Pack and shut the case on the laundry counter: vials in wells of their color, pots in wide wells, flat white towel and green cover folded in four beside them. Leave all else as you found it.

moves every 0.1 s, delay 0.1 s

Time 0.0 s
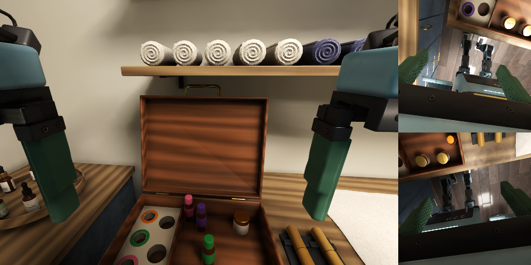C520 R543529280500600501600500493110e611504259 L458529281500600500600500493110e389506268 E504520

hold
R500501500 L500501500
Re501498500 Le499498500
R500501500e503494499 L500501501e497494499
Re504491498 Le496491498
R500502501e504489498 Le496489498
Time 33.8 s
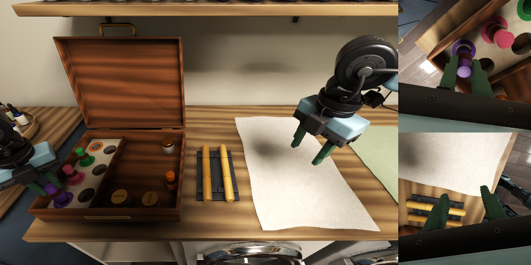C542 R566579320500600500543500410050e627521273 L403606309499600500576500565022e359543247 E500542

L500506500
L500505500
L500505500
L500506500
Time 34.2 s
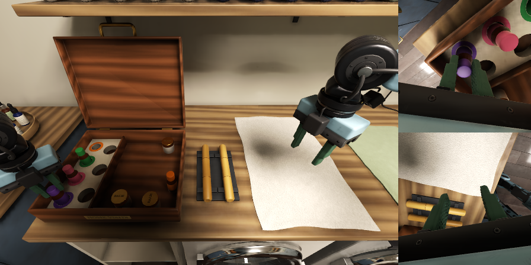C542 R566579320500600500543500410050e627521273 L403608309499600500576500565022e359543247 E500542

L500500500
hold
hold
hold
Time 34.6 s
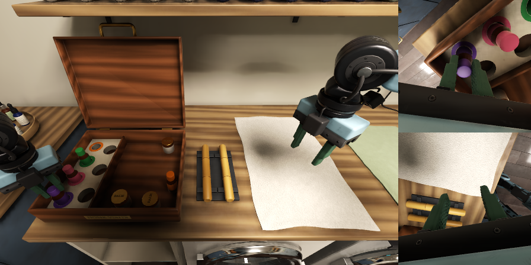C542 R566579320500600500543500410050e627521273 L403608308499600500576500565022e359543247 E500542

hold
hold
L500500500500500500515
hold
hold
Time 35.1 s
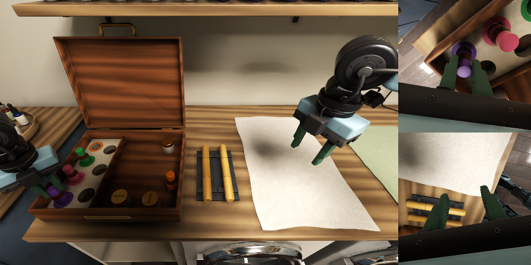C542 R566579320500600500543500410050e627521273 L403608308499600500576500565034e359543247 E500542

hold
L500497500
L501482500
L506468501
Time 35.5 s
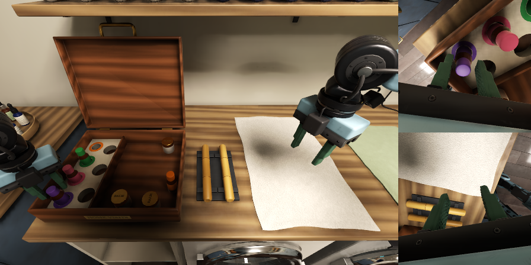C542 R566579320500600500543500410050e627521273 L403605309499600500576500565037e359543246 E500542

L522472503
L538484506499500500500
L548494508e517486538
L551499508e520486539
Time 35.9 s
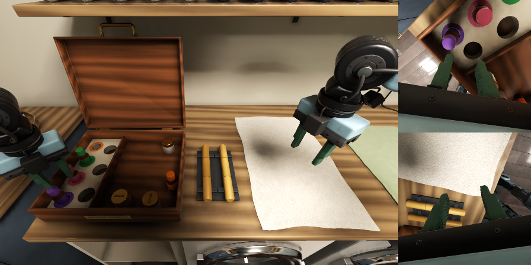C542 R566579320500600500543500410050e627521273 L417597311499600500576501565037e364538257 E500542

L551500508e524488540
L552501508500500499500e527491540
L552502508e530493539
L552501508e532493537
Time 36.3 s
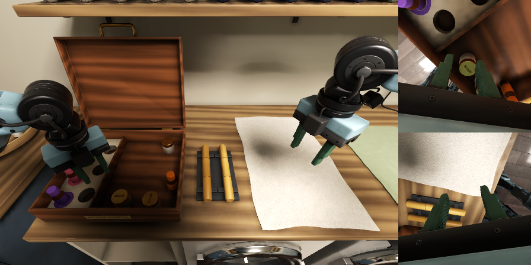C542 R566579320500600500543500410050e627521273 L442597315499600500576501565037e375534275 E500542

L551500508e535493535
L551501507e539496534
L551500508e539496530
L552501508e542497528
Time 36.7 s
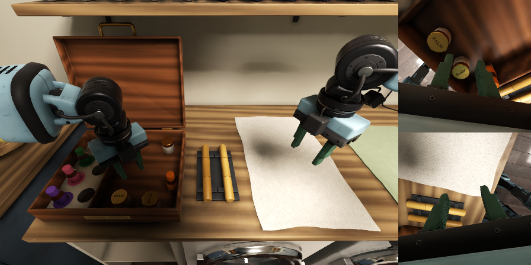C542 R566579320500600500543500410050e627521273 L462597319500600500576501565037e392531290 E500542

L552501508500500499500e544498525
L548501507
L530500504
hold
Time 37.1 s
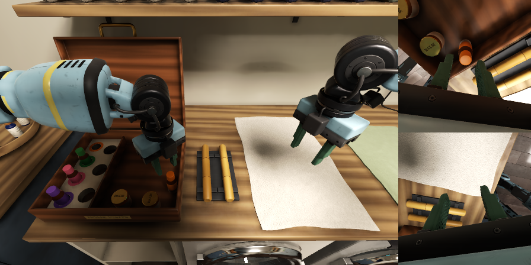C542 R566579320500600500543500410050e627521273 L480598322500600499576501565037e408531299 E500542

hold
L498500500
hold
hold
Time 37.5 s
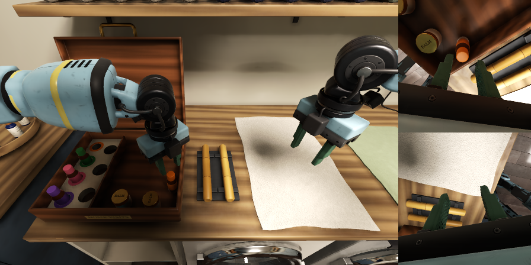C542 R566579320500600500543500410050e627521273 L481598322500600500576500565037e408531299 E500542

L499511500
L498521500
L499521500
L500515501
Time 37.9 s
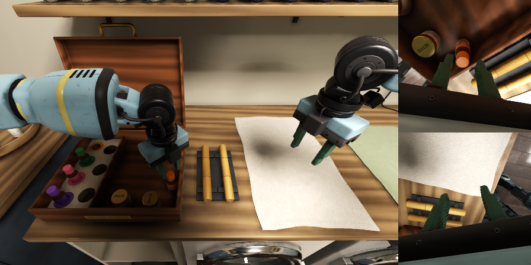C542 R566579320500600500543500410050e627521273 L480604322500600500576500565037e408535299 E500542

L500512500
L500511500
L500507500
hold
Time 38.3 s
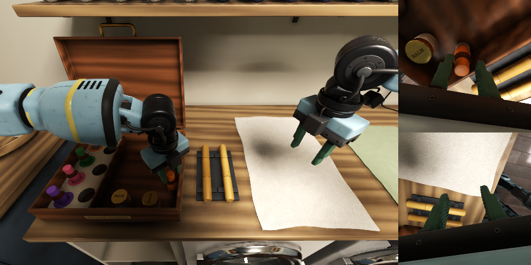C542 R566579320500600500543500410050e627521273 L480608322501600500576500565036e409537300 E500542

L500502500500500501464
hold
hold
hold
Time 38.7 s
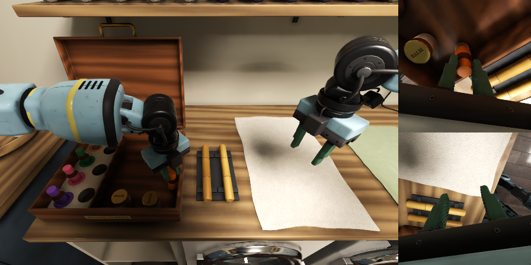C542 R566579320500600500543500410050e627521273 L480608322500600500576500565022e409537300 E500542

hold
hold
L498493499
L498477499
L496464502e494478494
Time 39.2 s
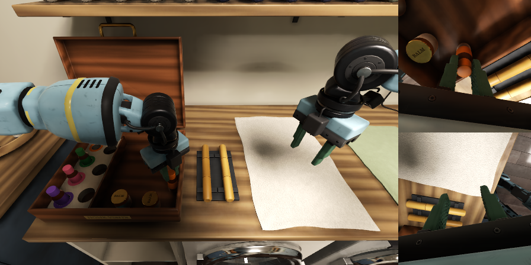C542 R566579320500600500543500410050e627521273 L480604322500600500576500565021e408535299 E500542

L488463506
L476473513500500500500
L462487521
L454497525
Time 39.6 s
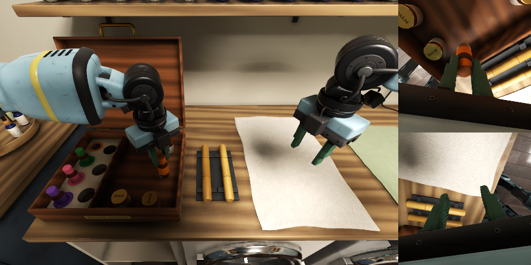C542 R566579320500600500543500410050e627521273 L470592327500600500576500565021e401529295 E500542

L451500526
L451499527
L452500526e480503487
L453500526e484502489
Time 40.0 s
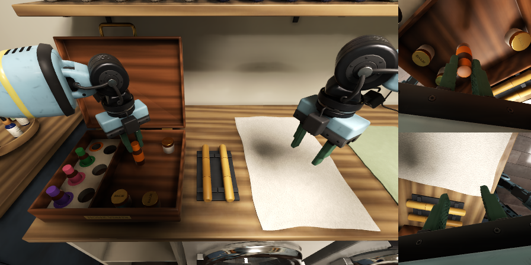C542 R566579320500600500543500410050e627521273 L449592338500600500576500565021e391532289 E500542

L452500527e486503490
L452500526e489504492
L452499526e492504494
L452499526e495504496
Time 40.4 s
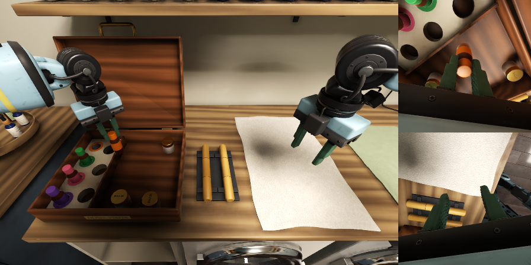C542 R566579320500600500543500410050e627521273 L428592349500600500576500565021e386533285 E500542

L452501526e498505499
L454502526501500500500e501505502
L456505525e505506505
L467511519
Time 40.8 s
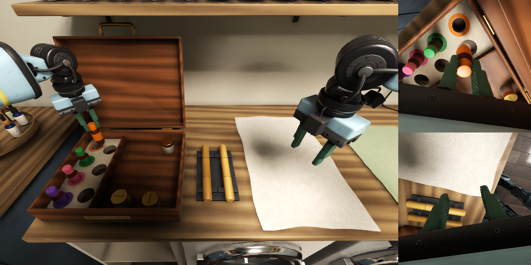C542 R566579320500600500543500410050e627521273 L407593360500600500576500565021e386536286 E500542

L483520510
L495520503
hold
L501501500
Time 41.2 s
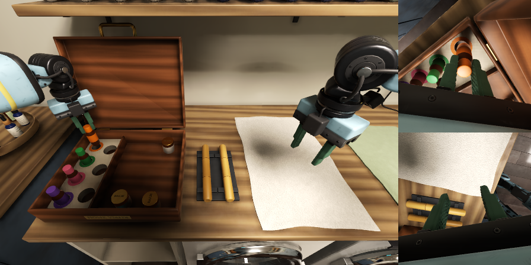C542 R566579320500600500543500410050e627521273 L402600362500600500576500565021e387539287 E500542

hold
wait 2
L500500500
L499501498
L498502496
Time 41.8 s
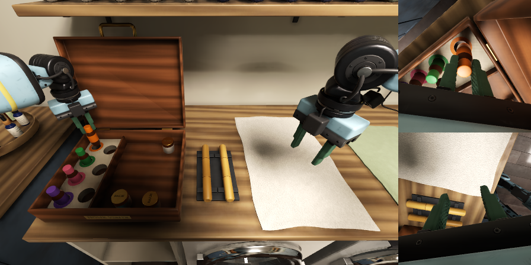C542 R566579320500600500543500410050e627521273 L403600363500600500576500565021e387539287 E500542

L497502496
L498503497
L499505499
L500506500
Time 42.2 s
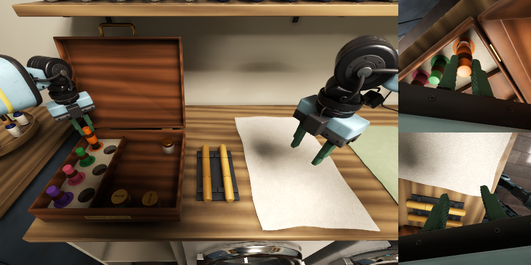C542 R566579320500600500543500410050e627521273 L402601361500600500576500565021e386540286 E500542

L500506500
L500505500
L499505500
L500505500
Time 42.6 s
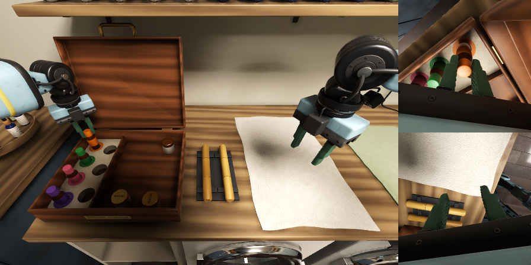C542 R566579320500600500543500410050e627521273 L402604361500600500576500565021e386541286 E500542

L500506500
L500506500
L500506500
L500505500
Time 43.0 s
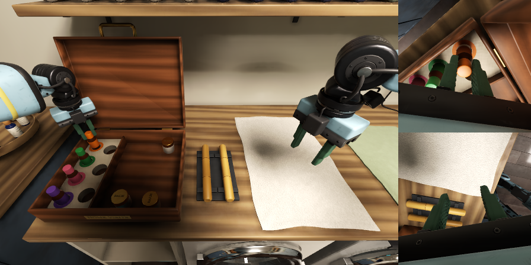C542 R566579320500600500543500410050e627521273 L402606361500600500576500565021e386542287 E500542

L500505500
L500505500
L500506500
L500505500
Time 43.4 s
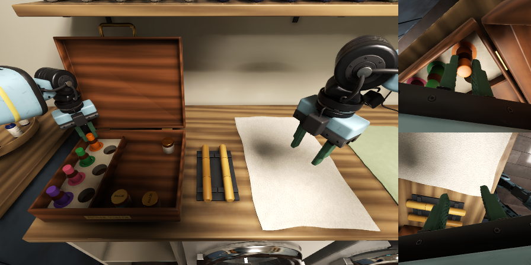C542 R566579320500600500543500410050e627521273 L402608361500600500576500565021e386543287 E500542

L500500500
hold
hold
hold
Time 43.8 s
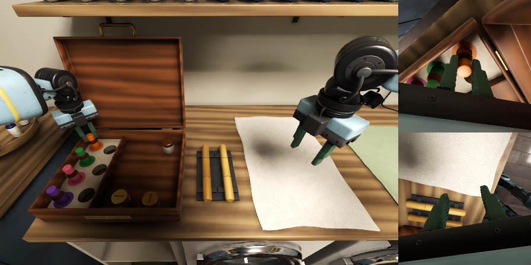C542 R566579320500600500543500410050e627521273 L402608361500600500576500565021e386543287 E500542

hold
hold
L500500500500500499515
hold
hold
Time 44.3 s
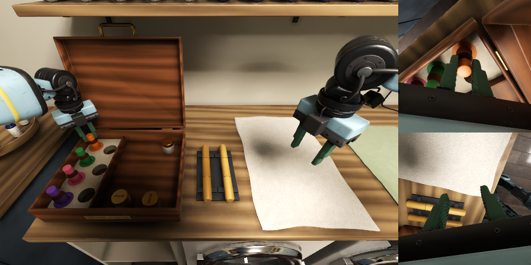C542 R566579320500600500543500410050e627521273 L402608361501600500576499565030e385543287 E500542

hold
L500497500
L501482499
L504467496500500500523
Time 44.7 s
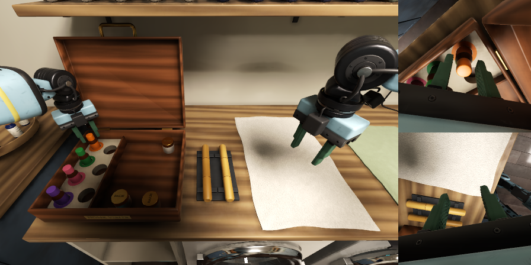C542 R566579320500600500543500410050e627521273 L402607361501600500576500565036e385542286 E500542

L514471483500501500500
L525485468499503500500
L530496461499504501500
L533501459499504500500
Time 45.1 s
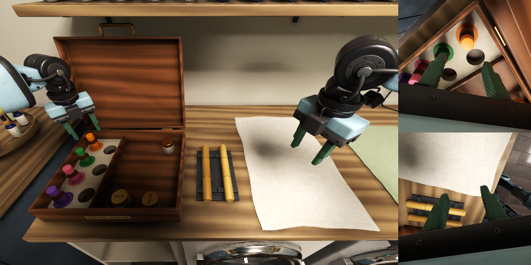C542 R566579320500600500543500410050e627521273 L409597352500600500578500563059e379538280 E500542

L534504458499504500500
L534504458500504500500e491497489
L534504458500504500500e493496491
L534504458499504499500e496498495
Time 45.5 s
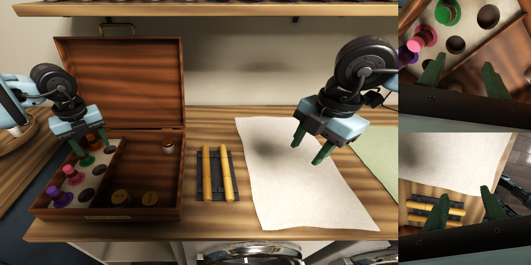C542 R566579320500600500543500410050e627521273 L424598334500600501581500558059e375537275 E500542

L534505458499504499500e498500498
L534504458499503500500e501499501
L535504458499503500500e504498505
L532504461499504499500
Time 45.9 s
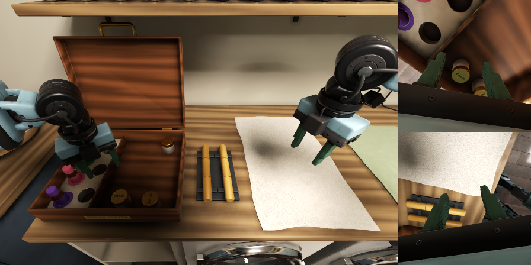C542 R566579320500600500543500410050e627521273 L439600316500600500584500554059e375536276 E500542

L519503475
L507500492
hold
hold
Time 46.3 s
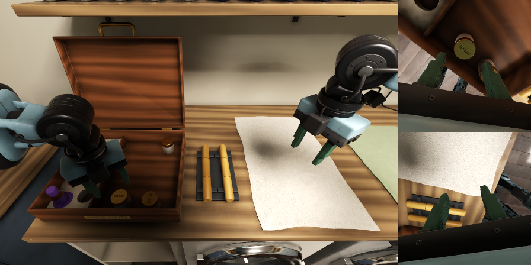C542 R566579320500600500543500410050e627521273 L446600308501600500586500552059e376536277 E500542

L500513502
L499525503500500501500
L499528503
L499524503
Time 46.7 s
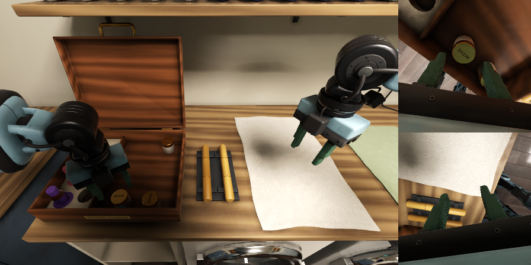C542 R566579320500600500543500410050e627521273 L446607308500600499586500552059e377540278 E500542

L500519501
L500515500
L500512500
L500511500e501502501
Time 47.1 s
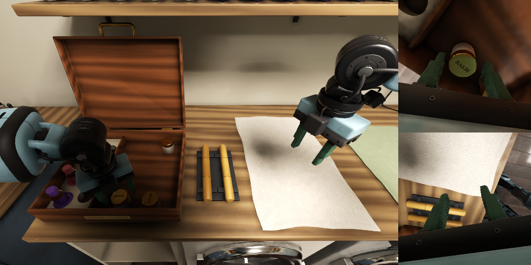C542 R566579320500600500543500410050e627521273 L446616309500600499586500551059e378543279 E500542

L500507500
hold
hold
L500500500500500500460
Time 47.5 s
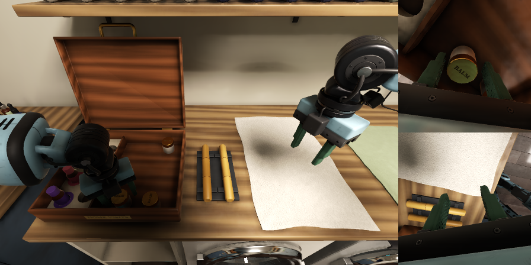C542 R566579320500600500543500410050e627521273 L446618309500600499586500551059e378544279 E500542

L500500500500500500460
L500500500500500500460
L501500500500500500460
L500497500500500500490
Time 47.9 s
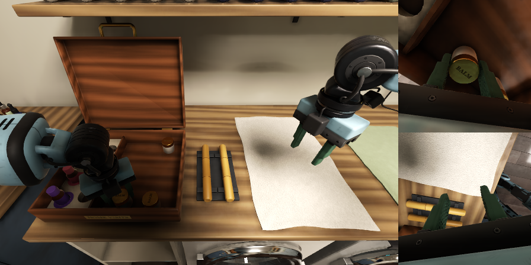C542 R566579320500600500543500410050e627521273 L446618309500600499586500551043e378544280 E500542

L500483500500500500490
L499468500501500500490
L494464501500498500500
L487469501499495500500
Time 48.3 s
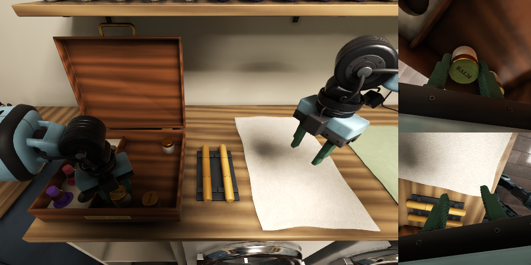C542 R566579320500600500543500410050e627521273 L445607309500600500585500552043e376539277 E500542

L475480504500490500500
L465492505500485500500e480497474
L459498506500482500500
L458500506500481500500
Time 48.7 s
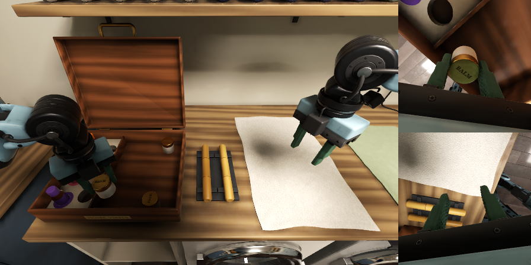C542 R566579320500600500543500410050e627521273 L433602310500600500575500566043e369538267 E500542

L462504506500482500500
L467508505500485501500
L479516503500491501500
L491520502
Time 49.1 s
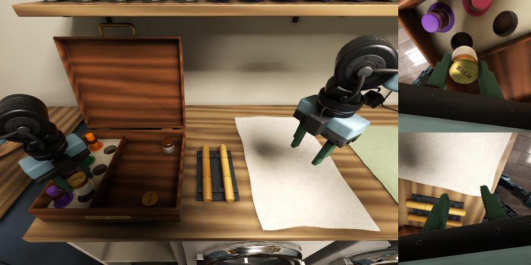C542 R566579320500600500543500410050e627521273 L418604313500600500557500582043e364542259 E500542

L498515501
hold
hold
hold
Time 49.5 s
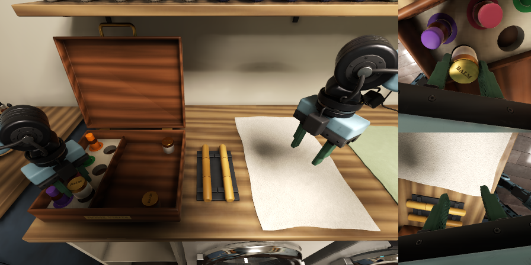C542 R566579320500600500543500410050e627521273 L417609313500600500556500583043e364543259 E500542

hold
L502501498
L503502497
L503503497
L502504499
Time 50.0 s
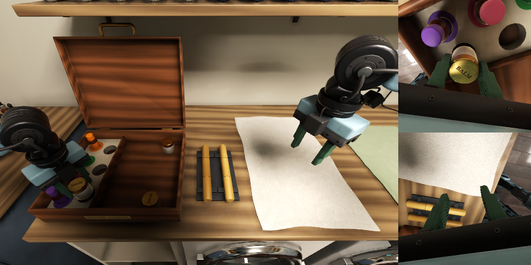C542 R566579320500600500543500410050e627521273 L418610312500600500556500583043e364543259 E500542

L500506500
L500506500
L500505500
L500505500
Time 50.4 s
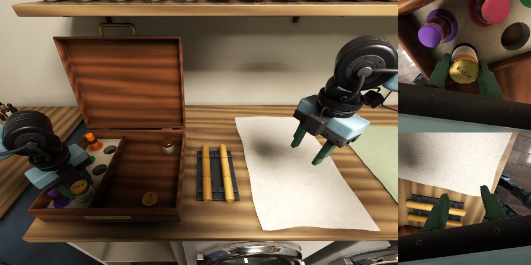C542 R566579320500600500543500410050e627521273 L418612312500600500556500583043e364544259 E500542

L500506500
L501507500
L501506500e500498500
L501505500
